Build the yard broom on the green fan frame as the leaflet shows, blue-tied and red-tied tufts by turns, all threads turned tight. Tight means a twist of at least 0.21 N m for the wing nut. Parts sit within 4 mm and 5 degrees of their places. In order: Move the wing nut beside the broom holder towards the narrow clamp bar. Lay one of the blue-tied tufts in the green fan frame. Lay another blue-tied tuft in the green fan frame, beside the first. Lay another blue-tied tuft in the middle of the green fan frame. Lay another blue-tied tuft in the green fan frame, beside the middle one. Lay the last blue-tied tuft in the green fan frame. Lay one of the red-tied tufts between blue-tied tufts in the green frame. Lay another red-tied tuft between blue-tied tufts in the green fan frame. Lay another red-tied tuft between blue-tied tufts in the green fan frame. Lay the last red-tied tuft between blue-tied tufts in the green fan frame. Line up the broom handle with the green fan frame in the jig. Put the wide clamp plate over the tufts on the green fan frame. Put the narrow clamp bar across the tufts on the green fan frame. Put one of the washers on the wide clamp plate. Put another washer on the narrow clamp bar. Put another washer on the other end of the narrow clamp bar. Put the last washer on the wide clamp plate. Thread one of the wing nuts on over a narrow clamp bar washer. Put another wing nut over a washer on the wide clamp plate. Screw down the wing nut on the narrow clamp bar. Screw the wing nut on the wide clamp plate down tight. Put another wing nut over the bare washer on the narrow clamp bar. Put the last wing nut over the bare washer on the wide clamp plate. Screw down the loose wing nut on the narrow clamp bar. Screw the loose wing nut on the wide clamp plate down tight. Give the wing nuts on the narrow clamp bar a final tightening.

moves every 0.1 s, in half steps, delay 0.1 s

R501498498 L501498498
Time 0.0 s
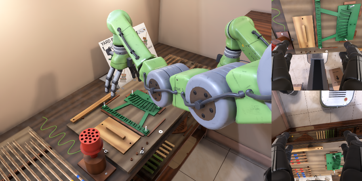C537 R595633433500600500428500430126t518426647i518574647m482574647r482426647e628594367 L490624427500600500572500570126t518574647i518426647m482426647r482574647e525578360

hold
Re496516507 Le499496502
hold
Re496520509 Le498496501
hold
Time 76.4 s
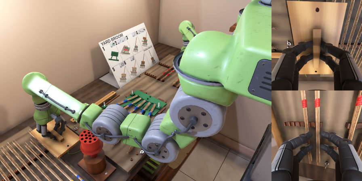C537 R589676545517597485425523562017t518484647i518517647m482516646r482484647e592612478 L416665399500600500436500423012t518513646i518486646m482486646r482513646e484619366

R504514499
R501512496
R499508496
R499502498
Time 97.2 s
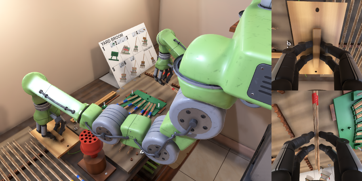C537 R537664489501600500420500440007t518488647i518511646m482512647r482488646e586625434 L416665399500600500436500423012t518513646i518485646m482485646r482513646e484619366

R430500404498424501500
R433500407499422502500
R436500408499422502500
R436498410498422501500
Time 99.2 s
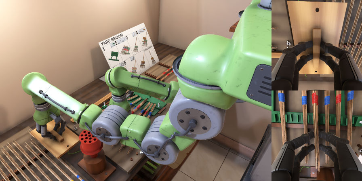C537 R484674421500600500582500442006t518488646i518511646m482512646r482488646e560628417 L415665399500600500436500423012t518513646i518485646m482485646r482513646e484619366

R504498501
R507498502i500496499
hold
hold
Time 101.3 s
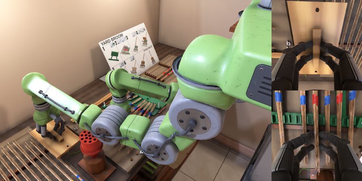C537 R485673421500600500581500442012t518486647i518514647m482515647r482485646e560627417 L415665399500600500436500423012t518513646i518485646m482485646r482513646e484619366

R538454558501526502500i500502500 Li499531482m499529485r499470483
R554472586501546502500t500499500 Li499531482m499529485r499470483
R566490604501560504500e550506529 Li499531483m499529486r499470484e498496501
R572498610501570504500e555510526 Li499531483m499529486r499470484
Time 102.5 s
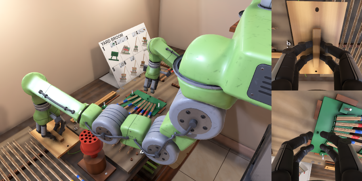C537 R525667483491599506448501415015t518484647i518516647m482515647r482485646e586628430 L415665399500600500436500423012t519513646i518485646m482485646r482513646e484618366

R568500605496584509500
R569500607497584511500
R569498609497584511500
R571498608497582511500
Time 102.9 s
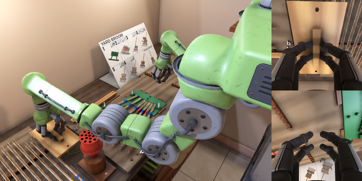C537 R540667506488599509408492461015t518484647i518516647m482515647r482485646e588625438 L415665399500600500436500423012t519513646i518485646m482485646r482513646e484618366

R571498608495582512500
R572498610495580512500
R570498611495578512500
R570500611493574512500
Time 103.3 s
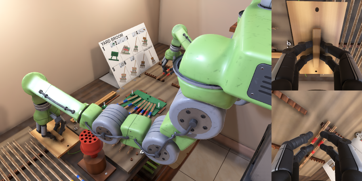C537 R553667526486598511402485511015t518484647i518516647m482515647r482485646e589623447 L416665399500600500436500423012t519513646i518485646m482485646r482513646e484618366

R569500609495568512500
R565502600497560511500
R556506586496548509500
R537518554500528506500
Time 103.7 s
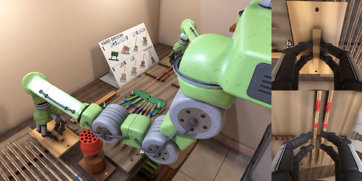C537 R568668548483598513420479556015t518484647i518516647m482515647r482485646e592617462 L416665399500600500436500423012t519513646i518485646m482485646r482513646e484618366

R517526524502510501500
R504520505
hold
R499498498
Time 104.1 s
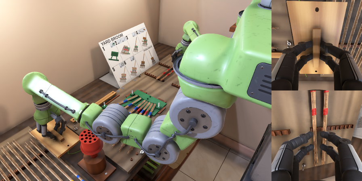C537 R571672553483597514425478562015t518484647i518516647m482515647r482485646e594617468 L416665399500600500436500423012t519513646i518485646m482485646r482513646e484618366

hold
R502500501
R509506510
R518512520
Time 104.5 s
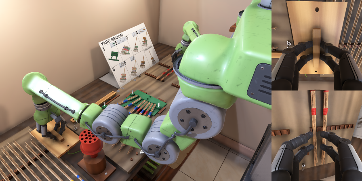C537 R572673554483597514425478562015t518484647i518516647m482515647r482485646e594617469 L416665399500600500436500423012t519513646i518485646m482485646r482513646e484618366

R518514520
R515516514
R508516506 Lt499478489m500530484r500470483
R502514499
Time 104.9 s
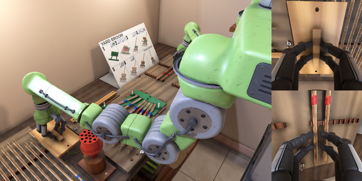C537 R575677558483597514425478562015t518484647i518516647m482515647r482485646e595617472 L416665399500600500436500423012t519513646i518485646m482485646r482513646e484618366

R499510498
R501508496
hold
R501500498
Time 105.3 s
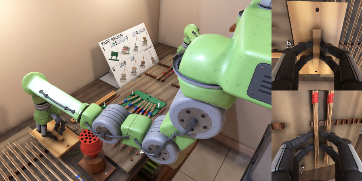C537 R575679558483597514425478562015t518484647i518516647m482515647r482485646e595618472 L416665399500600500436500423012t518513646i518485646m482485646r482513646e484618366

hold
hold
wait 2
R499498496
hold
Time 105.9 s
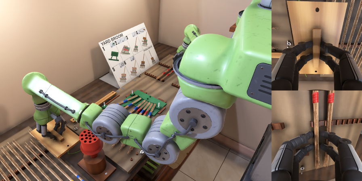C537 R575679558483597515425478562015t518484647i518516647m482515647r482485646e595618472 L416665399500600500436500423012t518513646i518485646m482485646r482513646e484618366

R499496496
hold
hold
hold
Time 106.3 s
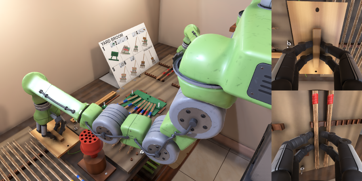C537 R574678557483597515425478562015t518484647i518516647m482515647r482485646e595618472 L416665399500600500436500423012t518513646i518485646m482485646r482513646e484618366

Rt500505500i500494500m500495500r500504501
hold
Rt500505500i500494500m500495500r500505500
Rt500501499i500498499m500498499r500502499
Rt500504498i500493497m500493497r500507497
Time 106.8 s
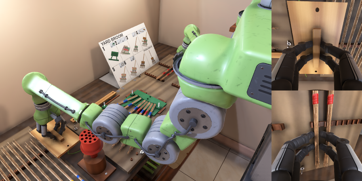C537 R574678557483597514425478562008t518488647i518512648m482513648r482487648e595618472 L416665399500600500436500423012t518513646i518485646m482485646r482513646e484618366

hold
R501488498i500494498
R501468498m500494498
R495444489500498500500
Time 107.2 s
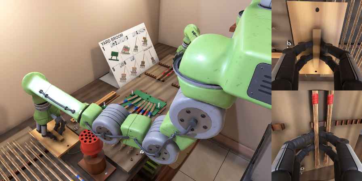C537 R574678557483597515425478562008t518488647i518511647m482512647r482487647e595618471 L416665399500600500436500423012t518513646i518485646m482485646r482513646e484618366

R484428473500494500500
R464438448503480497500
R442466421504460493500
R425490401505444488500
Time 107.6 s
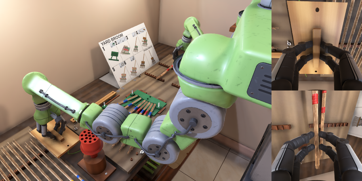C537 R569665550483597515418477553007t518488647i518511647m482512647r482487647e592616464 L416665399500600500436500423012t518513646i518485646m482485646r482513646e484618366

R422498396507436488500
R421500394507432488500
R424500395504430486500
R424502395504428486500
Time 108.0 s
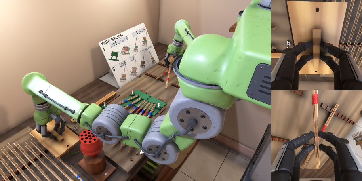C537 R554664532485598514403483516007t518488647i518511647m482512647r482487647e589619452 L415665399500600500436500423012t518513646i518485646m482485646r482513646e484618366

R422502396503424489500
R422500396503422489500
R422500396503422489500
R422500396503420489500
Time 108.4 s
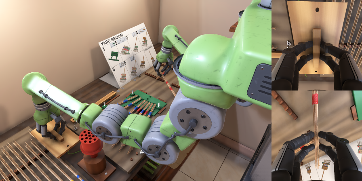C537 R535664508489599510410495456007t518488647i518511647m482512647r482487647e584622439 L416665399500600500436500423012t518513646i518485646m482485646r482513646e484618366

R422500396503418489500
R424500395501418489500
R424500395501420489500
R424500395500420492500
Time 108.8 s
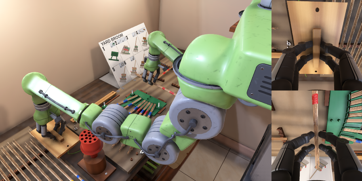C537 R517664486493599507450503413007t518488647i518511647m482512647r482487647e579622434 L415665399500600500436500423012t518513646i518485646m482485646r482513646e484618366

R424500397500422492500
R424500397500424492500
R424500397498426494500
R425498399496428495500
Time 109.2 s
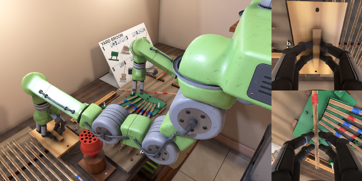C537 R500664465496600505505505400007t518488647i518511647m482512647r482487647e569621430 L415665399500600500436500423012t518513646i518485646m482485646r482513646e484618366

R425498399496430495500
R424498397497432497500
R424498397498436499500
R432508409498448499500
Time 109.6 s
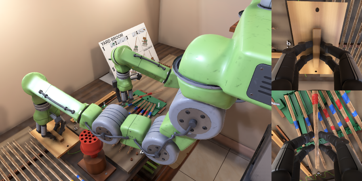C537 R485664446499600502549502413007t518488647i518511647m482512647r482487647e559619427 L415665399500600500436500423012t518513646i518485646m482485646r482513646e484618366

R445526426498462499500
R468540453498478501500
R488542481
R499532498
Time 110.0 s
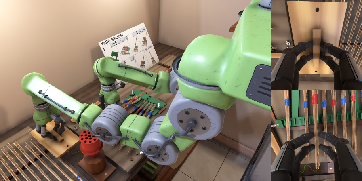C537 R472671430501600501573499432007t518488647i518511647m482512647r482487647e548620421 L415665399500600500436500423012t518513646i518485646m482485646r482513646e484618366

Re499544502 Le494506502
hold
hold
R504500501
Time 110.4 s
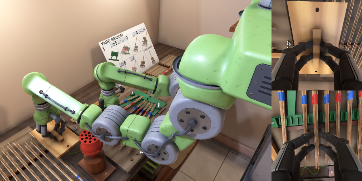C537 R472674430500600500573500431007t518488647i518511647m482512647r482487647e548622421 L415665399500600500436500423012t518513646i518485646m482485646r482513646e484619366

hold
hold
hold
hold
R505498503
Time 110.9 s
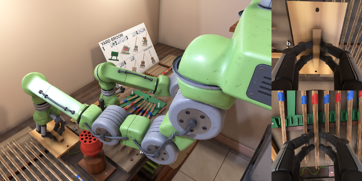C537 R472674430500600500572500431007t518488647i518511647m482512647r482487647e548622422 L415665399500600500436500423012t518513646i518485646m482485646r482513646e484619366

hold
hold
hold
R504506501 Lt500479489i499532482
R504514501
